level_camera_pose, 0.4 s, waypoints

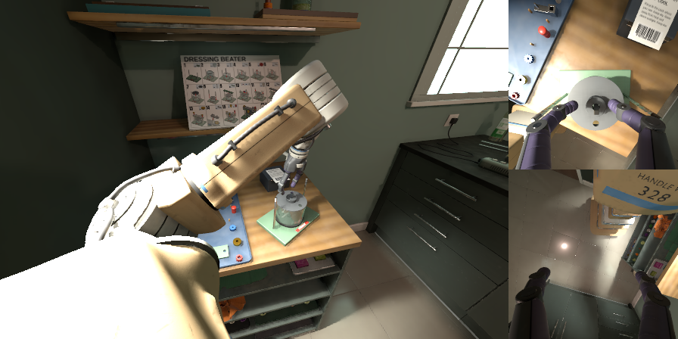R 306 142 -152, 0 100 0, -49 0 87, 126, tips 0 -74 146, 0 74 147. L 125 412 549, -10 99 10, 72 0 69, 45, tips 0 31 145, 0 -31 146. Base. Head 61 31. Camera 568, 0 52 86, 100 0 0
R576535212500600500451500587126t500500500i500500500 L531603387490599510572500569045t500500500i500500500 B500500500 E500500

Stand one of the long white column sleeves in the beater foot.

L509602399492598520593500536033t500493501i500506500 E500499
